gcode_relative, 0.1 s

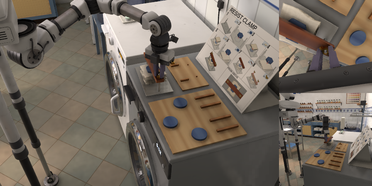R 739 -148 104, 1 0 -100, 59 -81 1, 17. Base. Camera 352 -1051 848, 24 72 -65, 94 -33 -2

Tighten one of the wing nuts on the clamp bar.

G91 G1 X-0.1 Y0.0 Z0.0 A-0.2 B-0.3 C-1.3 S7.4
